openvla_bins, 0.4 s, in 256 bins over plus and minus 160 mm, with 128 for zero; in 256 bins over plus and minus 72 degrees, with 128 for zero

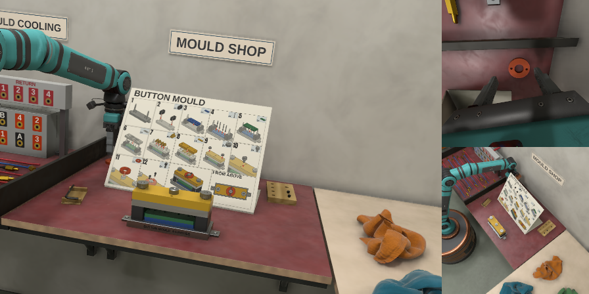R -379 -4 1394, -12 96 24, -5 -25 97, 76. Base. Camera 444, 11 -96 -24

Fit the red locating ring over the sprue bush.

128 133 133 127 138 131 177 128 128 128
